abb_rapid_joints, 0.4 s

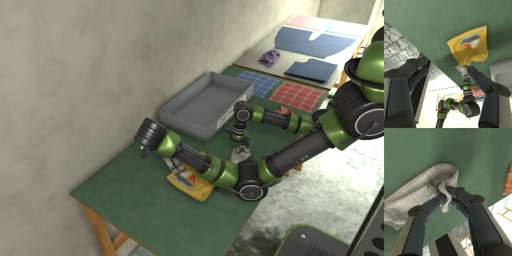R joints -30 18 87 11 -98 124, 507 -10 48, -2 -45 -89, -3 -89 45, 0, tips 0 -9 146, 12 5 148, -12 6 148. L joints 32 37 91 51 -116 151, 563 404 266, -20 -31 -93, 83 -56 1, 75, tips 0 46 145, 12 -46 147, -12 -45 146. Torso joints 627. Base. Camera 53 947 1004, 49 -61 -62, -80 -59 -4
T_ROB_R: MoveAbsJ [-30.2,18.1,87.5,11.1,-98.4,124.3], vmax, fine, tool0;
T_ROB_R: g_MoveTo 0.0;
T_ROB_R: Set_thumb [0.0,-8.7,146.4];
T_ROB_R: Set_index [11.5,5.4,148.3];
T_ROB_R: Set_middle [-11.5,5.6,147.7];
T_ROB_L: MoveAbsJ [31.9,37.0,91.3,51.3,-115.5,150.6], vmax, fine, tool0;
T_ROB_L: g_MoveTo 74.8;
T_ROB_L: Set_thumb [0.0,46.3,145.3];
T_ROB_L: Set_index [11.5,-45.7,146.8];
T_ROB_L: Set_middle [-11.5,-45.4,146.5];
Set_torso [627.3];
Set_base [0.0,0.0,0.0];

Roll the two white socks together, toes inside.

T_ROB_R: MoveAbsJ [-39.6,23.7,75.6,-2.8,-100.6,122.3], vmax, fine, tool0;
T_ROB_R: g_MoveTo 0.2;
T_ROB_R: Set_thumb [0.0,3.4,141.1];
T_ROB_R: Set_index [11.5,-6.3,143.4];
T_ROB_R: Set_middle [-11.5,-3.6,143.8];
T_ROB_L: MoveAbsJ [31.8,37.0,91.3,51.3,-115.6,150.6], vmax, fine, tool0;
T_ROB_L: g_MoveTo 75.1;
T_ROB_L: Set_thumb [0.0,46.6,145.1];
T_ROB_L: Set_index [11.5,-45.4,147.0];
T_ROB_L: Set_middle [-11.5,-45.7,146.1];
Set_base [-0.2,-0.1,0.0];
